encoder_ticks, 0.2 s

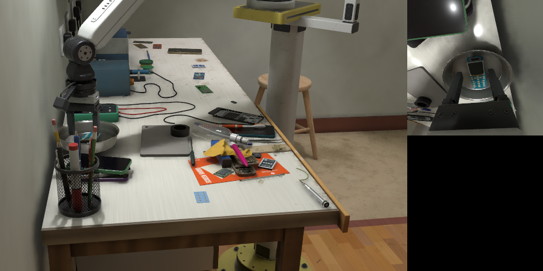R joints 16 83 47 0 49 -45, 685 -162 57, 0 0 -100, 48 -88 0, 48. Camera 1462 713 520, -76 -52 -38, -58 82 3
2227,2996,2587,2049,2607,1541,48

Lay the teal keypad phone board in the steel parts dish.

2228,2875,2735,2049,2579,1540,48
